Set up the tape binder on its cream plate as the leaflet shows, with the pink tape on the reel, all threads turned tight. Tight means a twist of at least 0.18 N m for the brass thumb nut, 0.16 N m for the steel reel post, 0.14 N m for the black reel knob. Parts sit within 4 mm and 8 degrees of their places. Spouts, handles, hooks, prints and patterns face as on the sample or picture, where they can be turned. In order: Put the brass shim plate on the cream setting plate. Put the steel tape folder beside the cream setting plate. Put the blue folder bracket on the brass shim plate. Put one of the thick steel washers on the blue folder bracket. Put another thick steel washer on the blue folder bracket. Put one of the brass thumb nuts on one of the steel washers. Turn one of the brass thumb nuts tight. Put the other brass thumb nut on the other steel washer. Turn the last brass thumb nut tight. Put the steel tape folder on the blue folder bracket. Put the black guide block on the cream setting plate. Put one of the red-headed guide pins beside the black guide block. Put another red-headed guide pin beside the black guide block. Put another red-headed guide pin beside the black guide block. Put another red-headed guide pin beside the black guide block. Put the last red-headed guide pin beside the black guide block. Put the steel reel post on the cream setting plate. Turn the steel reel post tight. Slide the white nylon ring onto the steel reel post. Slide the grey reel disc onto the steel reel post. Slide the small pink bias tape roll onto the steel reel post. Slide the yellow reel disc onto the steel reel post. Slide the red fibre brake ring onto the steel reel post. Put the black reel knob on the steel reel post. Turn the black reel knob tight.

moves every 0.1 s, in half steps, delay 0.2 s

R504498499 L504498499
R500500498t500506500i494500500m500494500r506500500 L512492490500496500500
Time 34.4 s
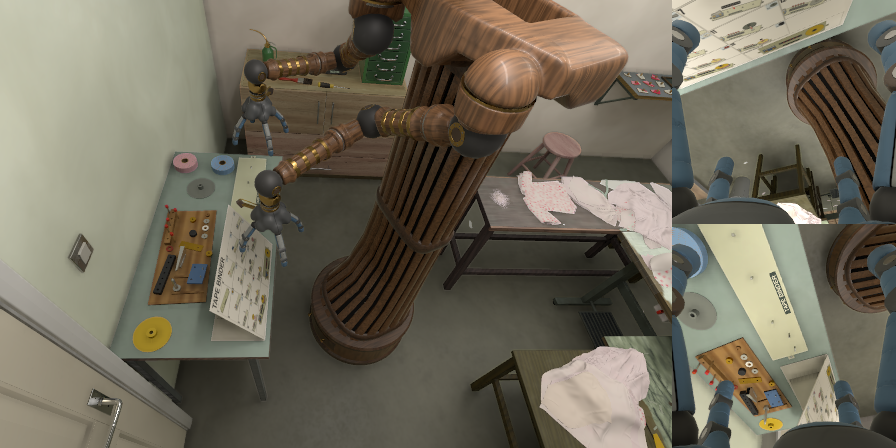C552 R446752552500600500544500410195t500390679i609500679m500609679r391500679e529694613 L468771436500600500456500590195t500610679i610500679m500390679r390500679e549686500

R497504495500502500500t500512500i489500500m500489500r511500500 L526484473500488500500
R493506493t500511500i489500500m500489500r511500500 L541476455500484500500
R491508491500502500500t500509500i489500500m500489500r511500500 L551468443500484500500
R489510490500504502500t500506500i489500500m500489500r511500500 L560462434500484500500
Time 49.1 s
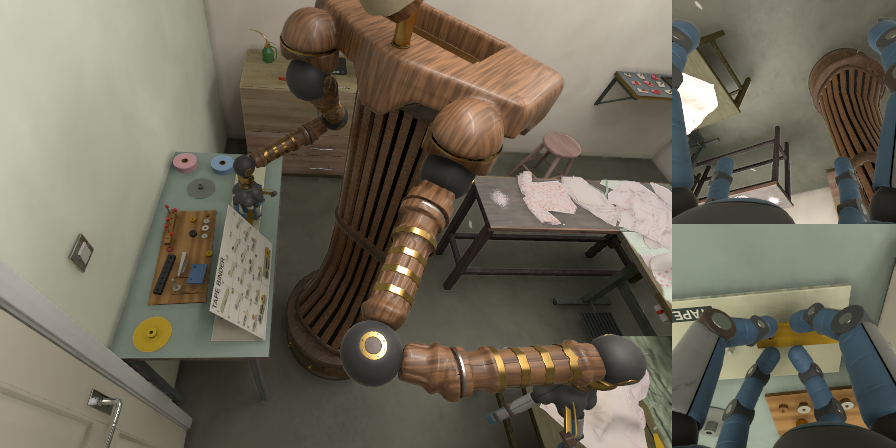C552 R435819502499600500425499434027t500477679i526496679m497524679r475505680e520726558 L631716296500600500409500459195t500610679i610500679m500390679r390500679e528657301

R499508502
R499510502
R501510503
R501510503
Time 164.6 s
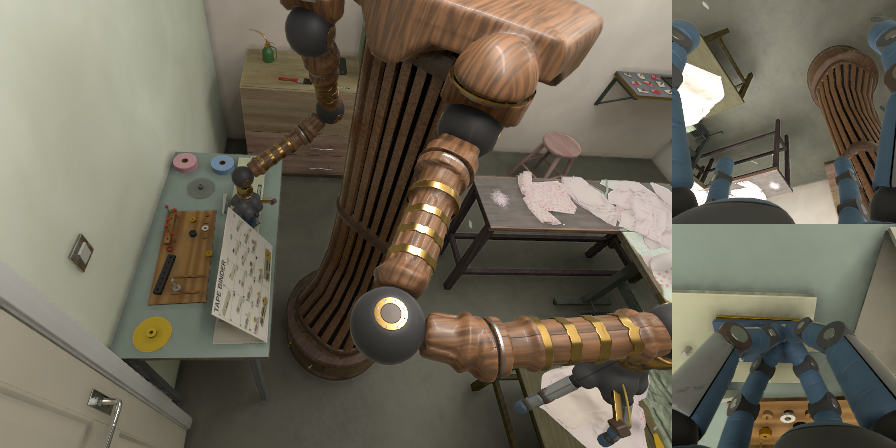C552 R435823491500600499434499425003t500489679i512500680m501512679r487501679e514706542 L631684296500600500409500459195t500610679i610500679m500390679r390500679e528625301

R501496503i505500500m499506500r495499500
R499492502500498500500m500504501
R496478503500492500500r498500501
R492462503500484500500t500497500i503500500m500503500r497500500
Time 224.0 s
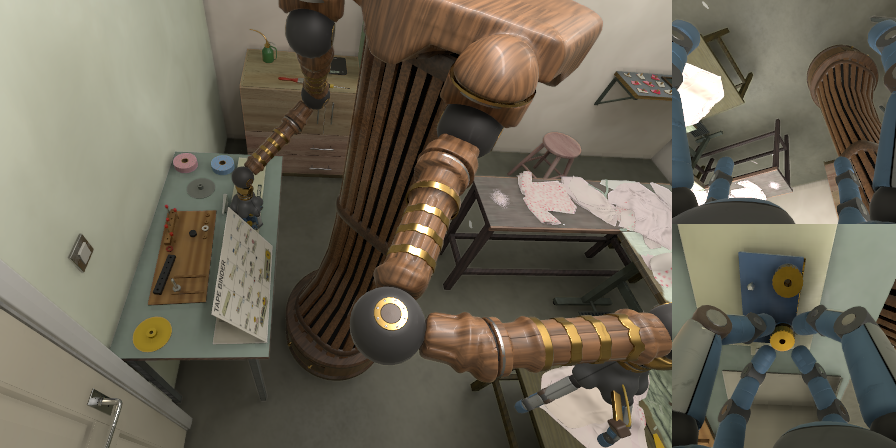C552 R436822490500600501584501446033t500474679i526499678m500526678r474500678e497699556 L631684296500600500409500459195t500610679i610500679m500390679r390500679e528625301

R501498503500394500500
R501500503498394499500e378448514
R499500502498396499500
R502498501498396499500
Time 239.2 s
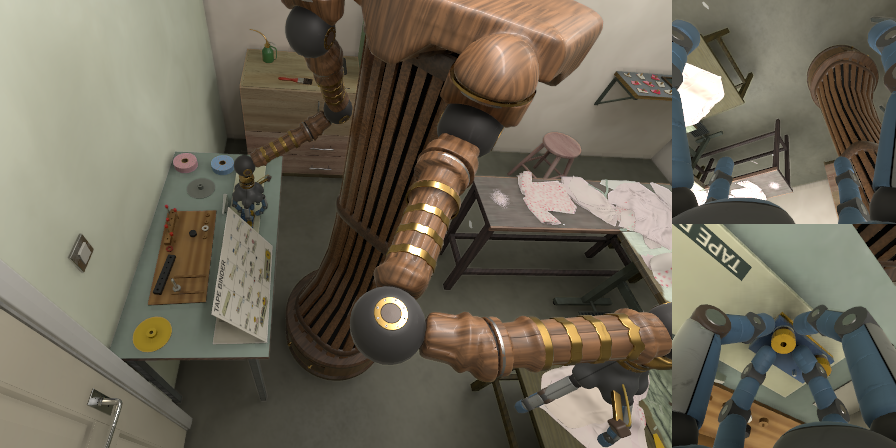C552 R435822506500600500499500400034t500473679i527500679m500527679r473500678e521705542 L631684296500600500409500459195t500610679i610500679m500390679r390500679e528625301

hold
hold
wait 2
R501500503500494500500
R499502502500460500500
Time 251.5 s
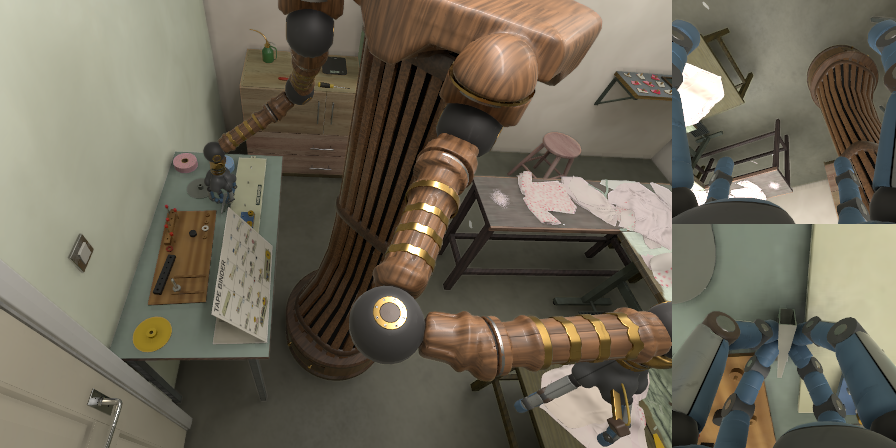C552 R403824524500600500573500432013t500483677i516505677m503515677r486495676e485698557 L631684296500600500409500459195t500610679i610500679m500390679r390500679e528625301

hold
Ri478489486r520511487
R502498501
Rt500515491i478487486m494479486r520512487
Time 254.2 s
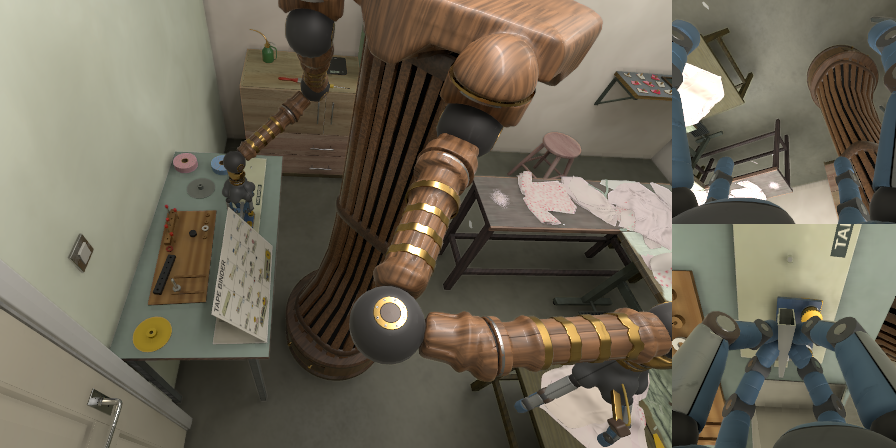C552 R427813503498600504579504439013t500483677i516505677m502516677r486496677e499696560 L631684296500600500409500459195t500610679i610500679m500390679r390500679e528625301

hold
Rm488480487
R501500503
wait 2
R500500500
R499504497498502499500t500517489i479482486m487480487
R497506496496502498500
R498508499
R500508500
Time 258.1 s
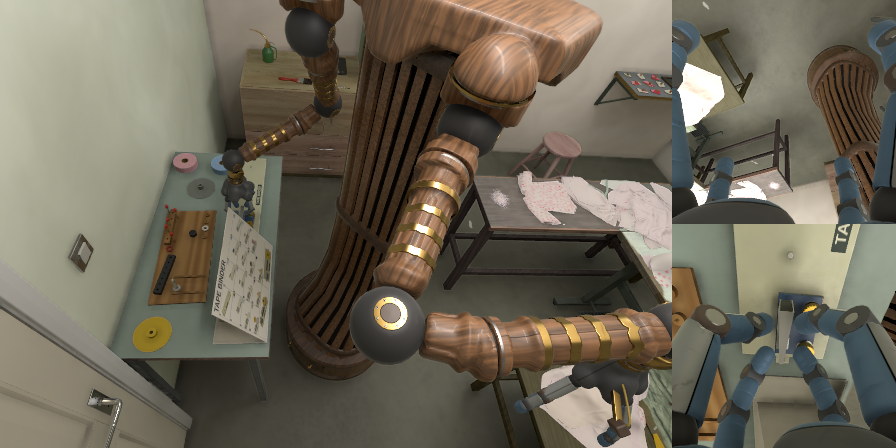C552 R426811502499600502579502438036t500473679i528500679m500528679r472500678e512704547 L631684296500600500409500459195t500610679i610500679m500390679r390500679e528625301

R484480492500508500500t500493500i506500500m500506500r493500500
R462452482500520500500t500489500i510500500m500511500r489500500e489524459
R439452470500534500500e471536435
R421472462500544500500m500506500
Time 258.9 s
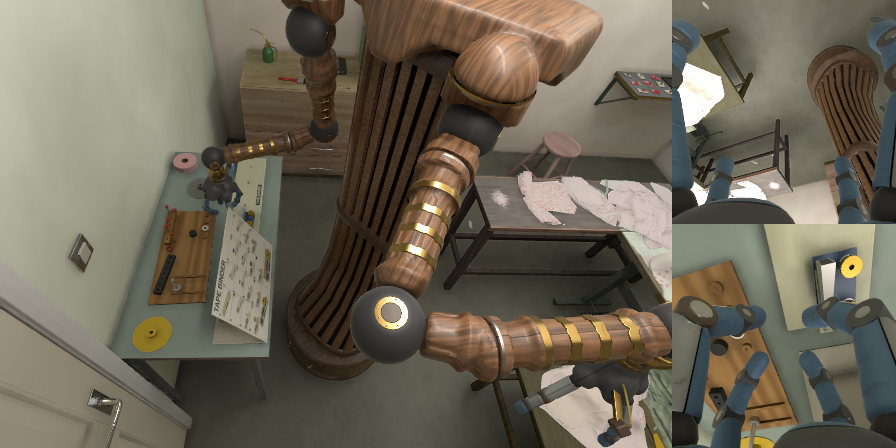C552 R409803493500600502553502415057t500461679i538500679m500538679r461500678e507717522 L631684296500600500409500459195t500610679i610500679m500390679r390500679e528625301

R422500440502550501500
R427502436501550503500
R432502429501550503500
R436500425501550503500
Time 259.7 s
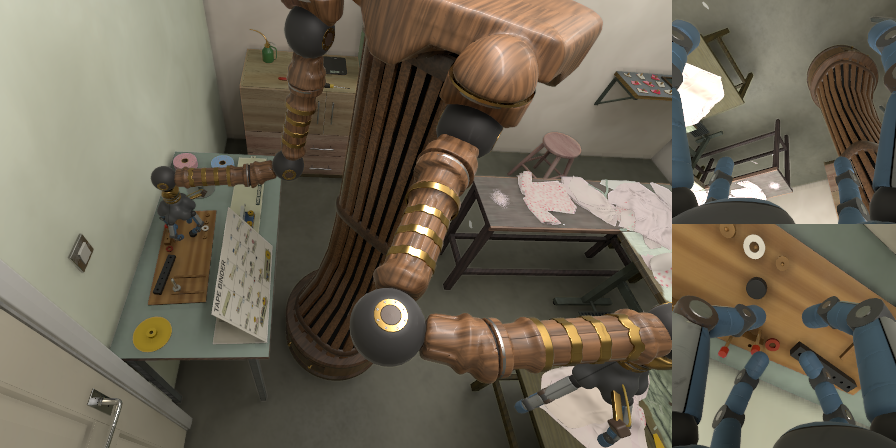C552 R376803463501600501479501402058t500461679i538500679m500539679r461500679e478721479 L631684296500600500409500459195t500610679i610500679m500390679r390500679e529625301

R462508422501548503500
R466512432501550503500
R475518450499542502500e464476445
R485522471499530502500
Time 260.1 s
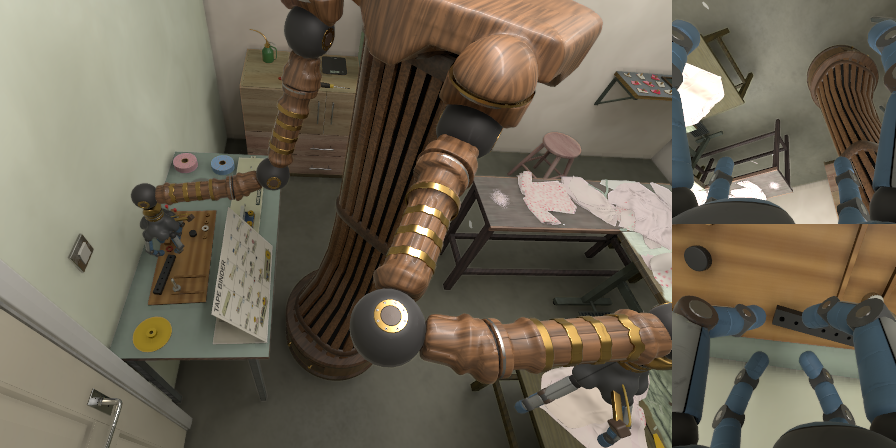C552 R366805444501600501444501417058t500461679i538500679m500539679r461500679e467717463 L631684296500600500409500459195t500610679i610500679m500390679r390500679e529625301

R494518488499516502500
hold
hold
hold
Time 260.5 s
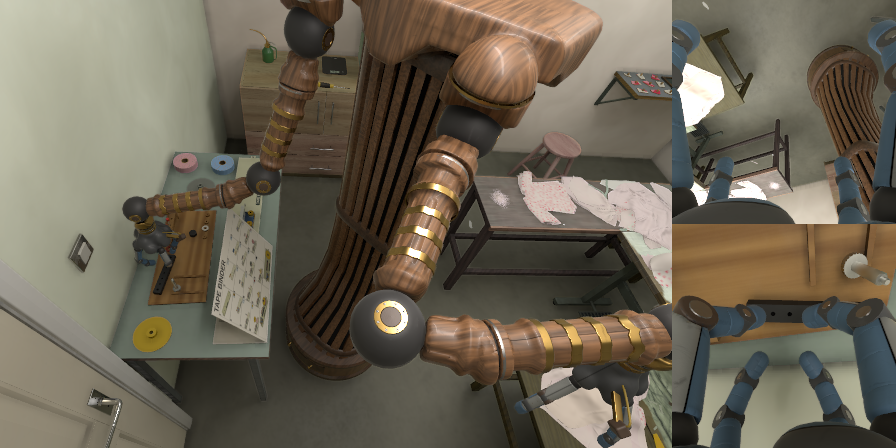C552 R362809436500600501425500434058t500461679i538500679m500539679r461500679e462713455 L631684296500600500409500459195t500610679i610500679m500390679r390500679e529625301

R499518506500500500500
R497538507
R497552505498502499500
R498558504
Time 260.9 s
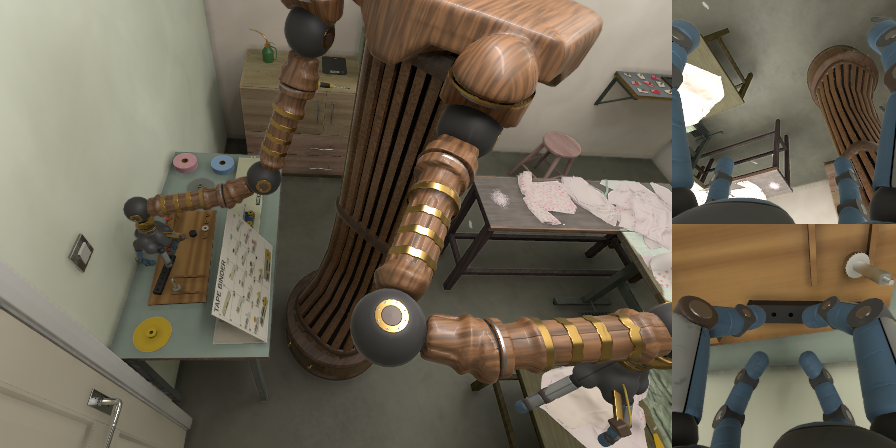C552 R362811436500600500425500434058t500461679i538500679m500539679r461500678e461713456 L631684296500600500409500459195t500610679i610500679m500390679r390500679e529624301

R500552504
R502538505
R501524503
R502514501
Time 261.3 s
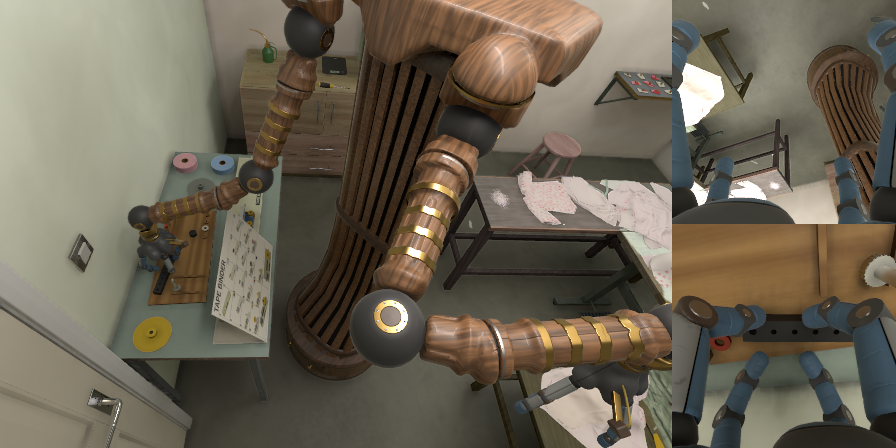C552 R362823437501600500425500434058t500461679i538500679m500539679r461500679e456711455 L631684296500600500409500459195t500610679i610500679m500390679r390500679e529625301

R501506503
hold
hold
Rt500503500i498500500m500497500r502500500
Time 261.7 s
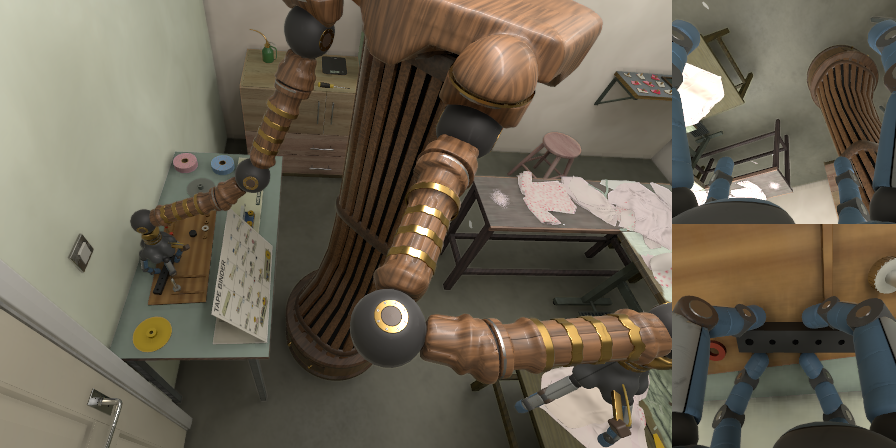C552 R362827437500600500425500434058t500461679i538500679m500539679r461500678e454710455 L631684296500600500409500459195t500610679i610500679m500390679r390500679e529625301

Rt500505500i495500500m500495500r504500500
Rt500505500m500495500
Rt500505500i495500500m500495500r504500500
Rt500505500i495500500m500495500r504500500
Rt500505500i495500500m500495500r504500500
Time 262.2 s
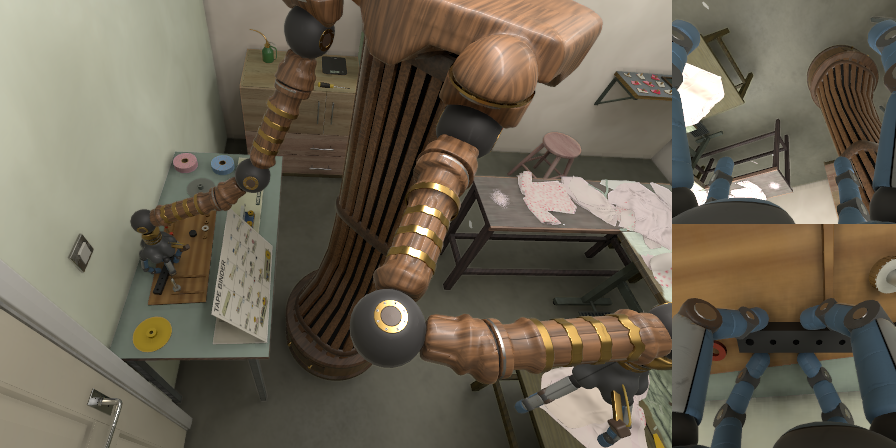C552 R362827437500600500425500434051t500465679i536500679m500536679r463500679e454710455 L631684296500600500409500459195t500610679i610500679m500390679r390500679e529625301

Rt500505500i499500500m500499500r504500500
Rt500504498i495500497m500494497r504500498
Rt500510495i484500493m500483492r515500493
Rt500517490i474500486m500472485r525499486
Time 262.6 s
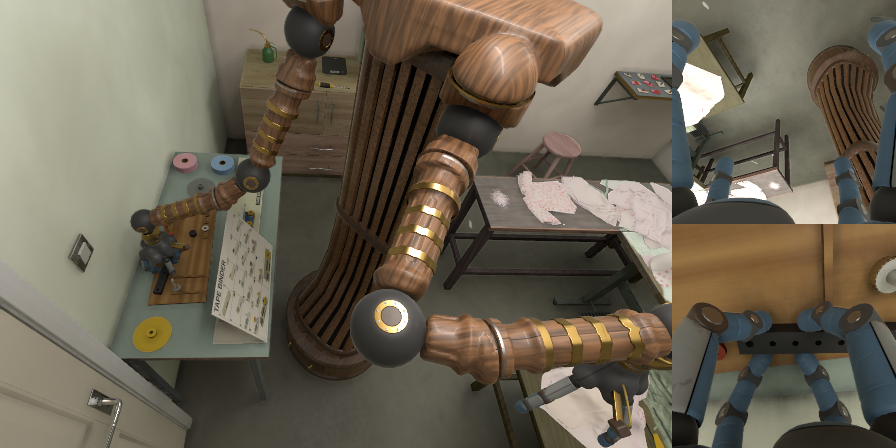C552 R362827437500600500425500434043t500470679i532500679m500532680r467500679e454710455 L631684296500600500409500459195t500610679i610500679m500390679r390500679e529625301

Rt500519489i472501485m501471484r528498485
Rt500518490i475503486m504474486r524496487
Ri478506488m505476487r523494488
Ri479507488r522493488
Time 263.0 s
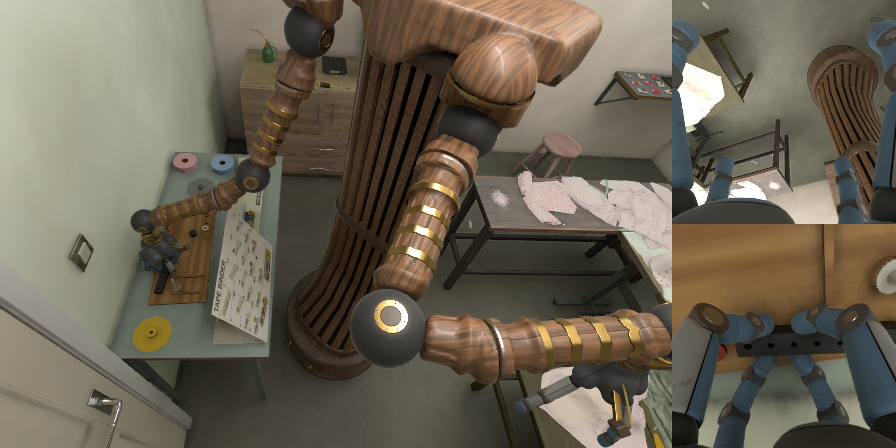C552 R362827437500600500425500434034t500473677i526497677m497527677r472504676e454710455 L631684296500600500409500459195t500610679i610500679m500390679r390500679e529625301

Ri479508488m506476486r522492488
R501494503
R501480503i479509488r523491488
R504464506
R510448516m507476487r523489488
R518438531
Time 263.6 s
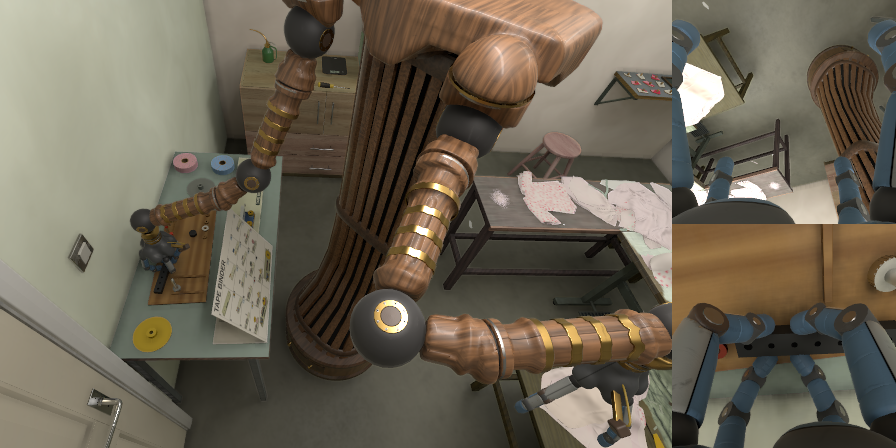C552 R361825437500600500425500434034t500473677i526497676m497527677r472504676e455711455 L631684296500600500409500459195t500610679i610500679m500390679r390500679e529625301

R531442555i479510488m508476487r523488488
R542452574
R548464585498498499500i479511488m509476487r523488488
R549474591
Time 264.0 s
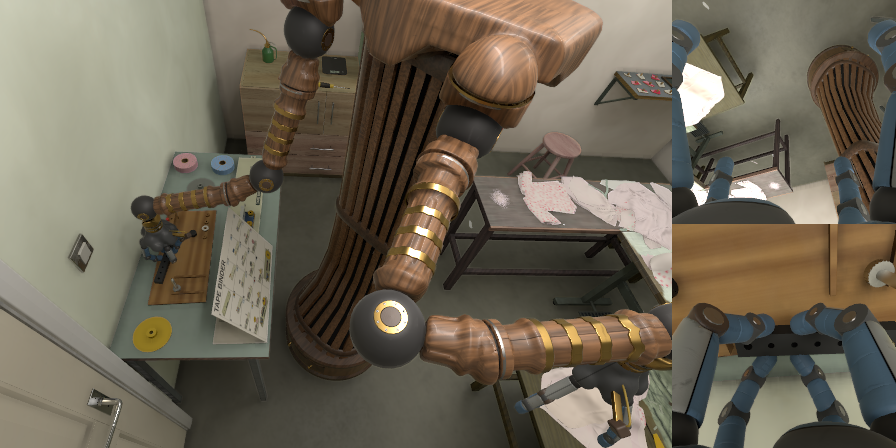C552 R365813444499600500425500434034t500473677i526497676m497527677r472503676e466716461 L631684296500600500409500459195t500610679i610500679m500390679r390500679e529625301

R551484592499498497500i479512488m510476486r523486487
R551488592
R549490591
R549490591t499517491i479513488m511476486r523485487
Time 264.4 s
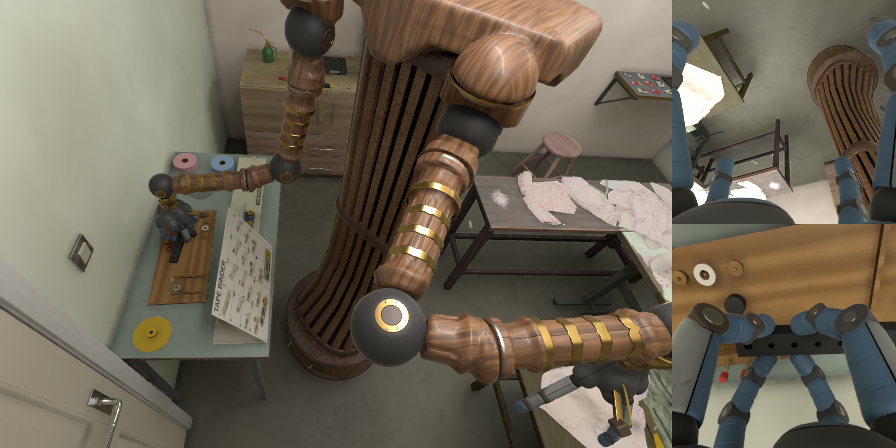C552 R376806462499600500425499433034t500473677i526497676m497527677r472503676e479722479 L631684296500600500409500459195t500610679i610500679m500390679r390500679e529625301

R552490590e547500583
R554488591498498499500t499517491i479514488r523484487
R551488592
R551490592
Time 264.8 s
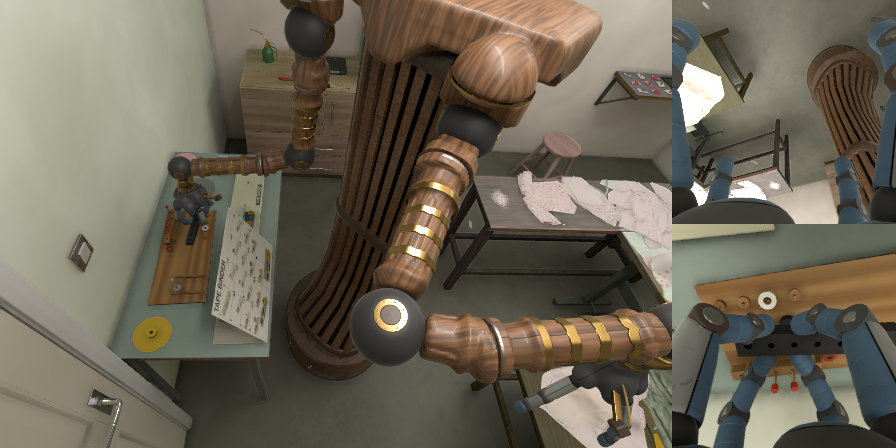C552 R387804482500600500426500433034t500473677i526497676m497527677r472503676e490722498 L631684296500600500409500459195t500610679i610500679m500390679r390500679e529625301

R549490591t499517491i479515488m512476486r523483487
R550490589499498497500
R550494589
R549496591500498500500t499517491i479516488m513476486
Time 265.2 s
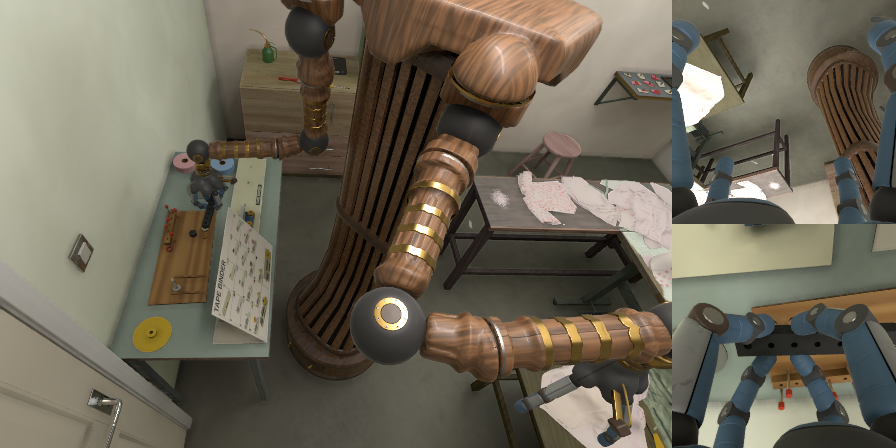C552 R397802499500600499426499433034t500473677i526498676m497527677r472503677e502719514 L631684296500600500409500459195t500610679i610500679m500390679r390500679e529625301

R551500592
R552506590t499518491m514476486
R550514589498500499500t499518491e538476541
R549524586t499518490i478517487m515475486
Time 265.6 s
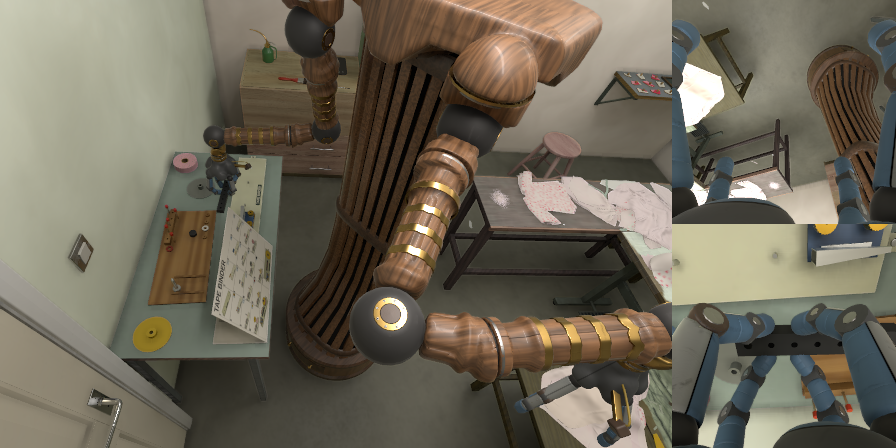C552 R410801521500600499427500431034t500473677i526498677m497527677r472502677e513715525 L631684296500600500409500459195t500610679i610500679m500390679r390500679e528625301

R544538579500498500500t499518490
R539552570t499518490
R528560552t499518490
R518558531500500500500t499518490m516475485
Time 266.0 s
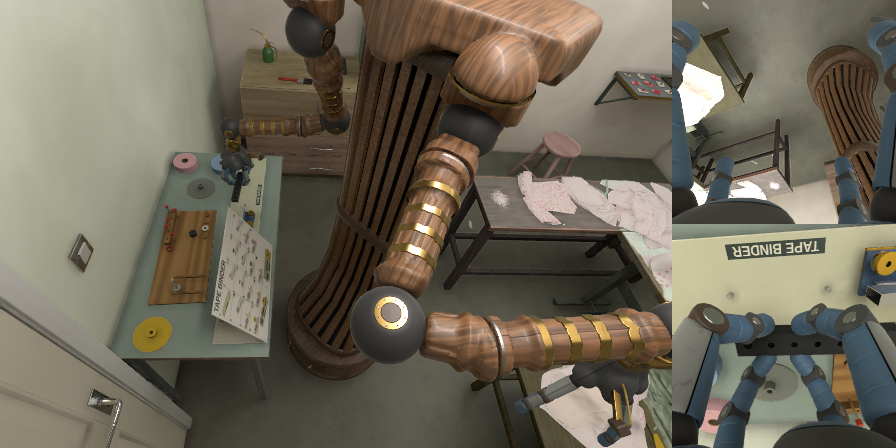C552 R420806540500600499428499431034t500473677i526498677m497527677r472503677e520710533 L631684296500600500409500459195t500610679i610500679m500390679r390500679e528625301

R508546515500498500500t499518490
R504532506t498518490
R501516503t498518490m517475485
Rt498518490
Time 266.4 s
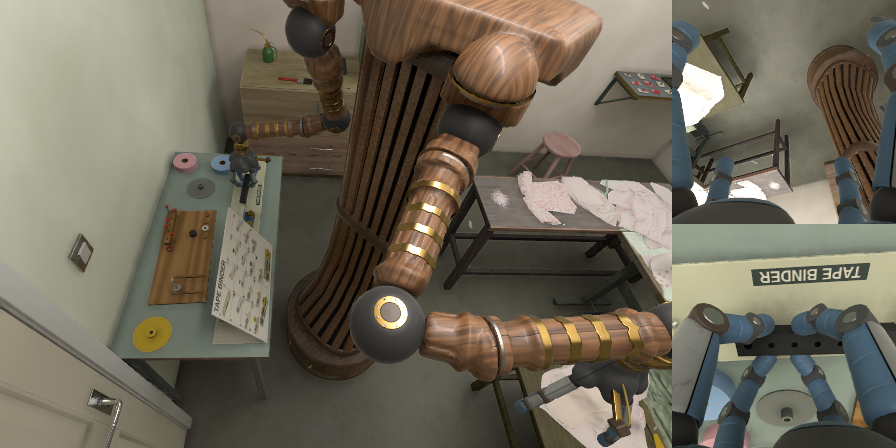C552 R425819547501600498428499430034t500473677i526498677m497527677r472503677e520710533 L631684296500600500409500459195t500610679i610500679m500390679r390500679e528625301

Rt498518490
Rt498518490m517475485
R502500501t498518490r522483487
R501504503500498500500t498518490
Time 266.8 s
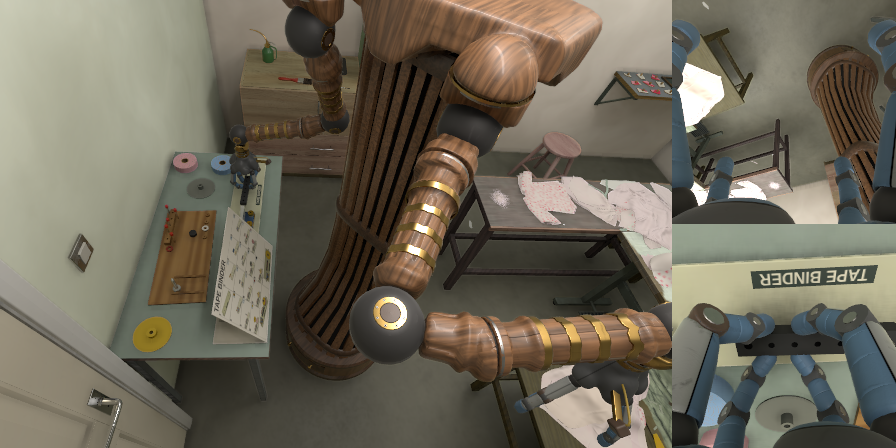C552 R425821548501600499428500430034t500473677i526498677m497527677r472503677e519710533 L631684296500600500409500459195t500610679i610500679m500390679r390500679e528625301

R503506504499496502500t498518490
R503508504499496502500t498518490
R501510503t498518490
R500510500t498518490
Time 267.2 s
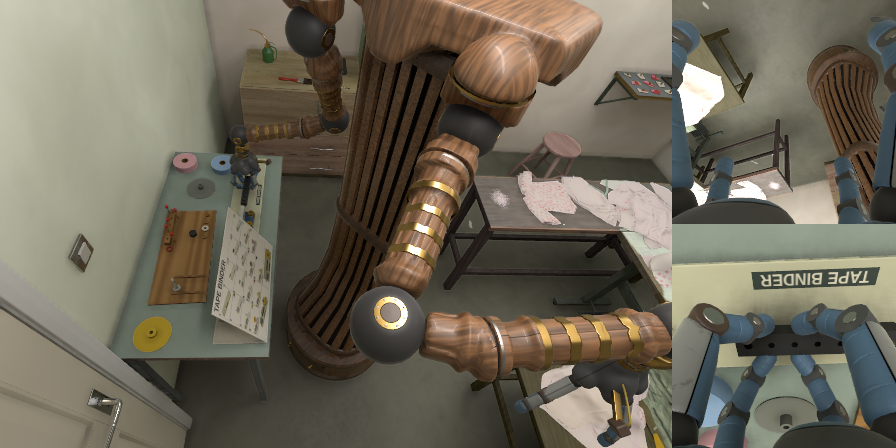C552 R425822548500600499430499429034t500473677i526498677m497527677r472503676e519710533 L631684296500600500409500459195t500610679i610500679m500390679r390500679e528625301

R500510500t498518490
R501510503t498518490
R501510503t498518490
R500510500t498518490
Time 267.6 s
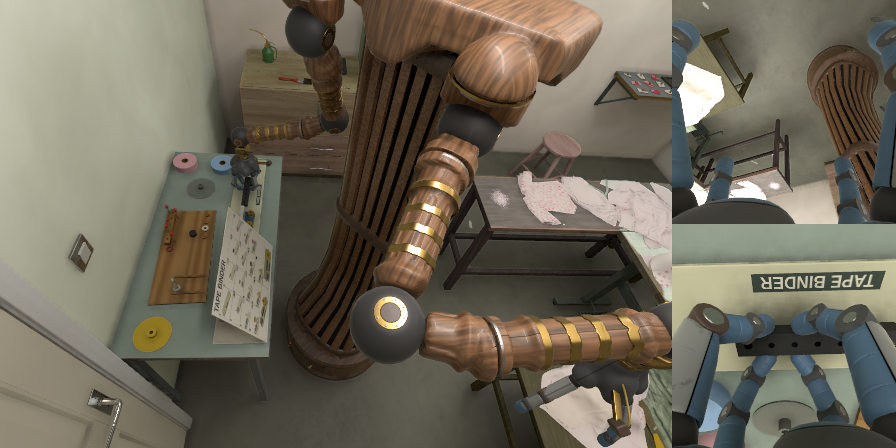C552 R425824548500600499430499428034t500473677i526498677m497527677r472503676e518710533 L631684296500600500409500459195t500610679i610500679m500390679r390500679e528625301

R500510500t498518490r523483487
Rt498518490
Rt498518490
Rt498518490
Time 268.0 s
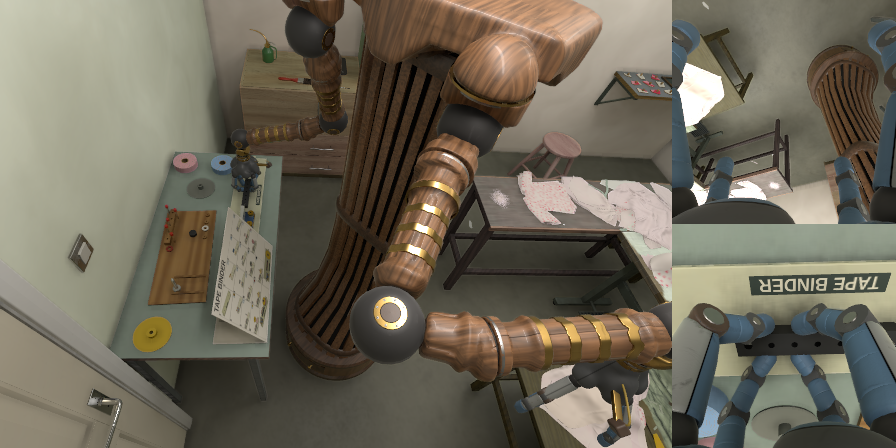C552 R425827548500600499430499429034t500473677i526498677m497527677r472503677e517711532 L631684296500600500409500459195t500610679i610500679m500390679r390500679e528625301

Rt498518490
Rt498514493i482508491m509479489r519491491
R501500503t499505498i494504498m504493497r506496498
Rt500499500i501500500m500501500r499500500
R501498503t500499500i501501500
Rt500498500i502501500m501502500r498499500
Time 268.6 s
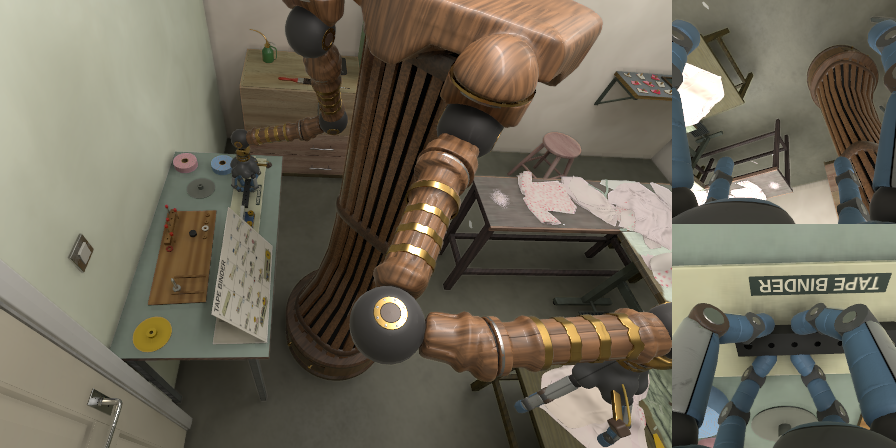C552 R425826548500600499430499429035t500473678i526497677m497528678r471504677e517711532 L631684296500600500409500459195t500610679i610500679m500390679r390500679e528625301

R501498503t500498500i503501500m501502500r498499500
R501492503t500495500i506502500m502506500r495498500
R502474501t500493500i508503501m503507500r493497501
R498454499500502500500t500501501i501503502m504499501r499496502
R485434490500506500500t500510501i492502502m502491501r507498502
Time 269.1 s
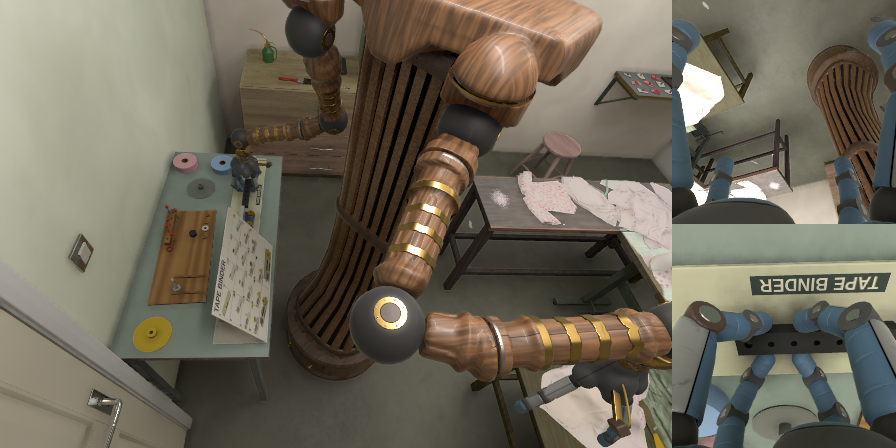C552 R425826548500600499430499429043t500469678i530497677m497531678r468503677e518711533 L631684296500600500409500459195t500610679i610500679m500390679r390500679e528625301

R468424478500508500500r510499501
R447430463500508500500t500510500i488500500m500489500r513500500
R430442453498510499500t500506500i493500499m500494500r507500499
R420456446499510497500i495500499m500495500r506500499
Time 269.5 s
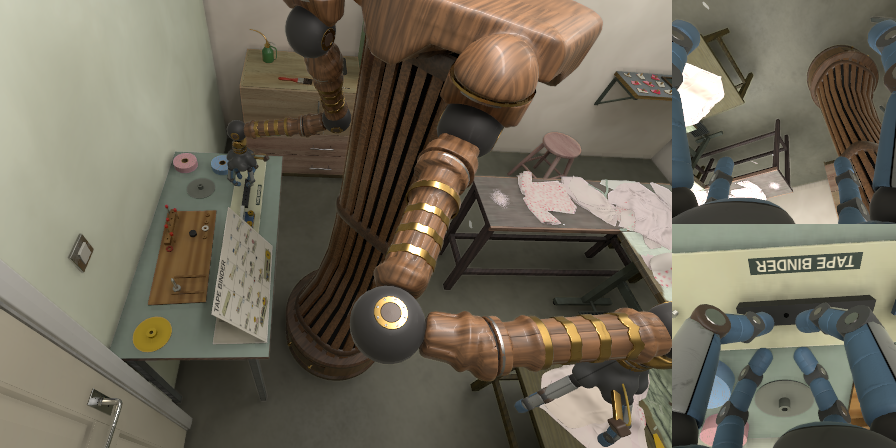C552 R422812545499600499427499431034t500474679i528500680m500528679r470500680e520710533 L631684296500600500409500459195t500610679i610500679m500390679r390500679e528625301

R416468444501510498500t500505498i492500497m500493497r507500497
R414476443502510501500t500500499i499500500m500498500r503500500
R418478445502510501500t500499500
R434484453502508501500m500502501
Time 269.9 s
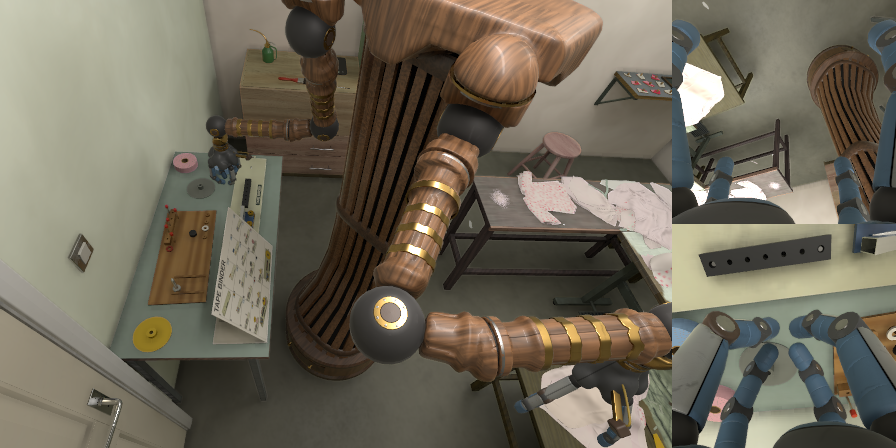C552 R407802535500600499423499436022t500480679i521500679m500521679r477500679e507716526 L631684296500600500409500459195t500610679i610500679m500390679r390500679e528625301

R451490463501506503500
R458492473501504503500
R459490474502504501500
R467494475500504500500e462504464
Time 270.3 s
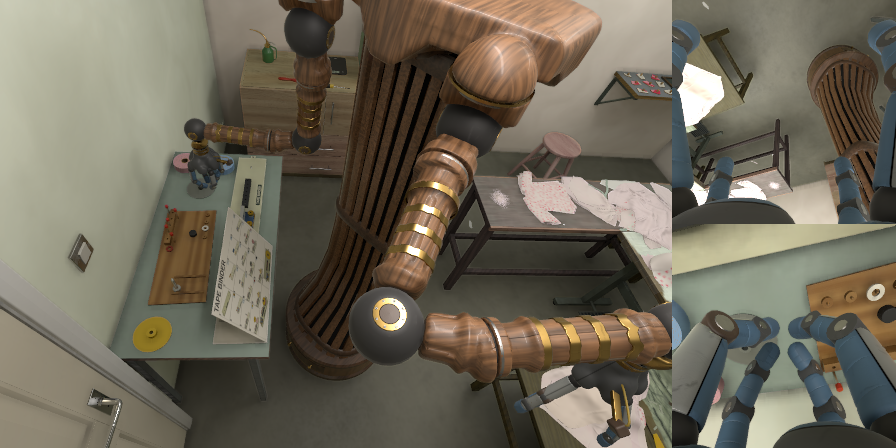C552 R390798523500600499419500442021t500480679i520500679m500520679r480500679e493720512 L631684296500600500409500459195t500610679i610500679m500390679r390500679e528625301

R474496481e475498501
R474496485502502501500e479494525
R474496485502504501500e478490536
R474494485499504502500e476488540
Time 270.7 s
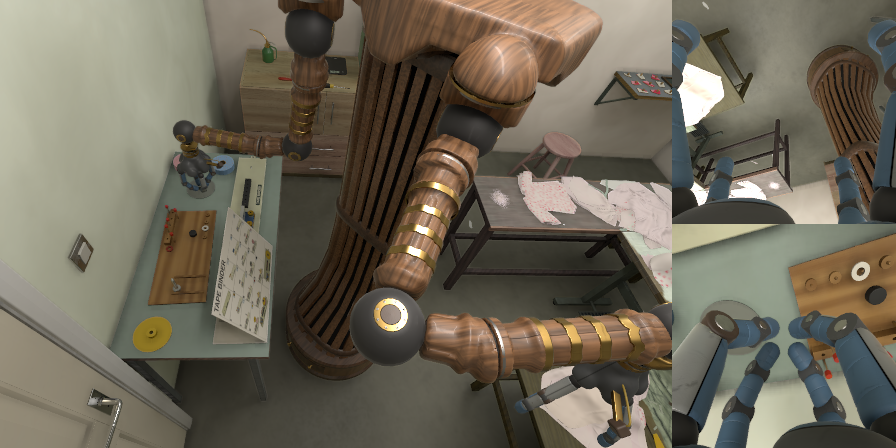C552 R382797517501600499417500444021t500480679i520500679m500520679r480500679e485721506 L631684296500600500409500459195t500610679i610500679m500390679r390500679e529625301

R474494485499502502500e476488540
R470494479499504502500e467486546
R458492471499506502500e451476556
R448492466499506502500e434468559
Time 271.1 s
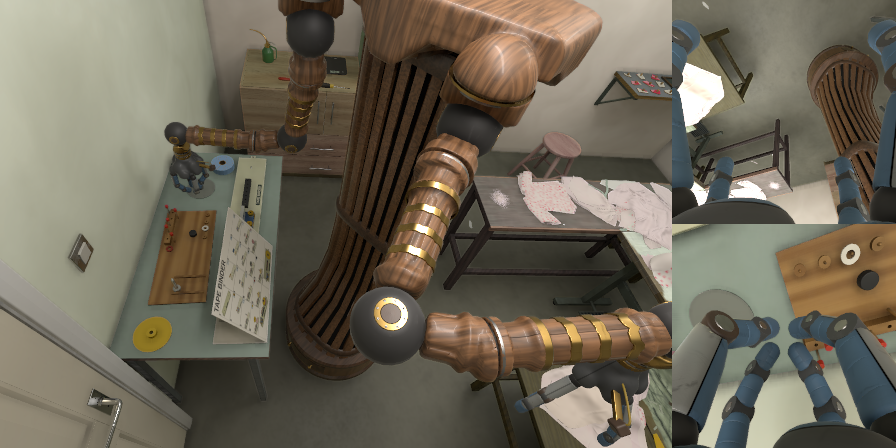C552 R376796513500600500416500446021t500480679i520500679m500520679r480500679e480719514 L631684296500600500409500459195t500610679i610500679m500390679r390500679e529625301

R443494461499506502500e426468547
R440498460499508502500
R445504462497510501500
R463514471497510501500
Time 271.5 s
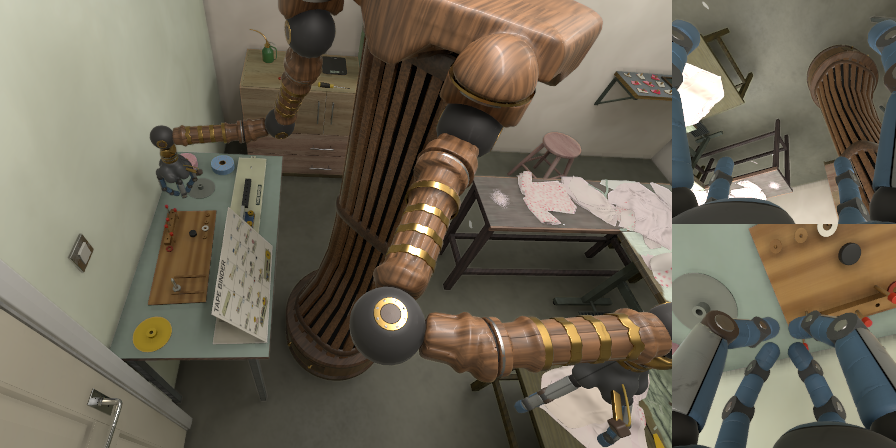C552 R365794505500600501413500450021t500480679i520500679m500520679r480500679e467713526 L631684296500600500409500459195t500610679i610500679m500390679r390500679e529625301

R481518484499508502500
hold
R501500503
hold
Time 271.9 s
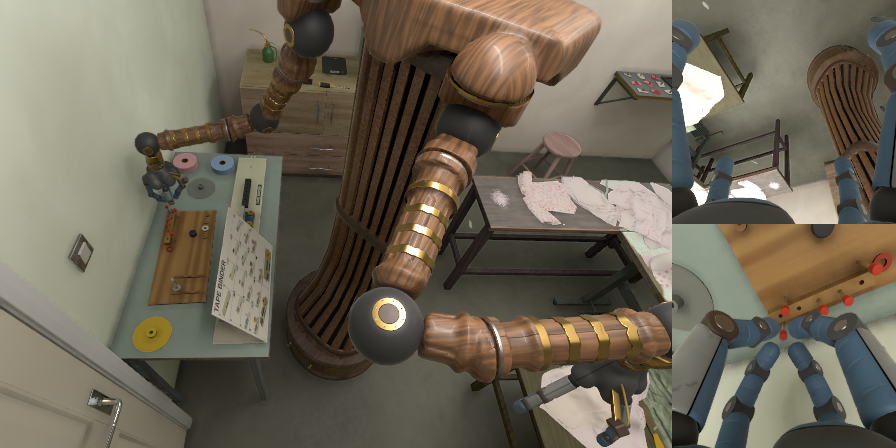C552 R356797499501600500410501456021t500480679i520500679m500520679r480500679e455709525 L630684296500600500409500459195t500610679i610500679m500390679r390500679e529625301

hold
R504518502500504500500
R504540500500508500500
R503554499500508500500
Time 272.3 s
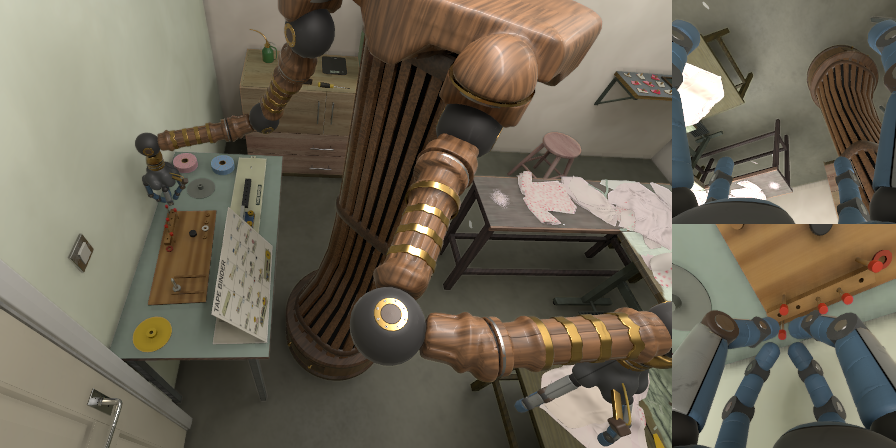C552 R356797499500600500410500457021t500480679i520500679m500520679r480500679e455709525 L631684296500600500409500459195t500610679i610500679m500390679r390500679e529625301

R502558501500508500500
R504552502
R504540502e492502485
R502526501
